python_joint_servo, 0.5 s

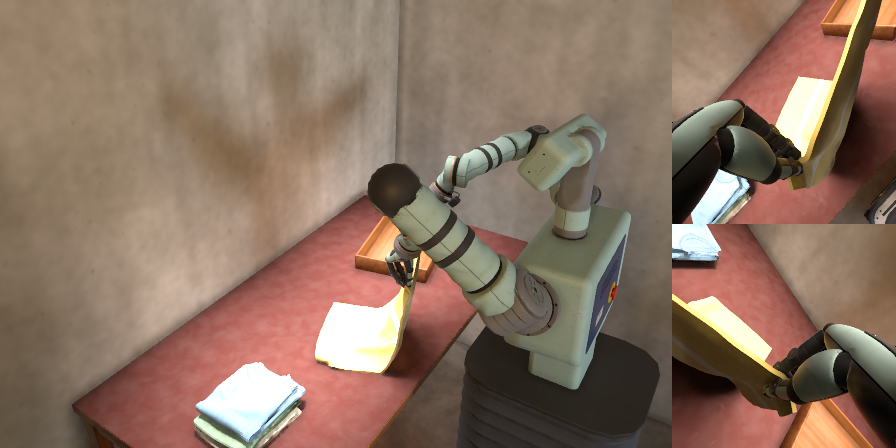R joints 83 74 -70 129 95 -76 82, 416 -149 309, -12 4 -99, 93 35 -10, 0, tips 13 32 106, 19 41 105, 4 42 106. L joints 138 51 -125 134 -109 43 -88, 345 64 308, -25 -10 -96, -96 16 23, 0, tips 11 -31 105, 17 -42 105, 5 -40 106. Torso joints 327. Base. Camera -215 1124 1151, 51 -70 -50, -82 -57 -2
right.servo_j([1.441, 1.289, -1.220, 2.246, 1.661, -1.331, 1.427])
right.gripper.move(0.000)
right.move_thumb(0.013, 0.032, 0.106)
right.move_index(0.019, 0.041, 0.105)
right.move_middle(0.004, 0.042, 0.106)
left.servo_j([2.410, 0.896, -2.173, 2.339, -1.899, 0.745, -1.543])
left.gripper.move(0.000)
left.move_thumb(0.011, -0.031, 0.105)
left.move_index(0.017, -0.042, 0.105)
left.move_middle(0.005, -0.040, 0.106)
torso.move(0.327)
base.move(0.000, 0.000, 0.000)

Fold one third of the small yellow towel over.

right.servo_j([1.514, 1.234, -1.184, 2.126, 1.684, -1.350, 1.384])
right.move_thumb(0.014, 0.054, 0.097)
right.move_index(0.016, 0.027, 0.099)
right.move_middle(0.004, 0.035, 0.103)
left.servo_j([2.484, 0.979, -2.196, 2.290, -1.884, 0.768, -1.643])
left.move_thumb(0.014, -0.051, 0.097)
left.move_index(0.016, -0.029, 0.100)
left.move_middle(0.004, -0.034, 0.102)
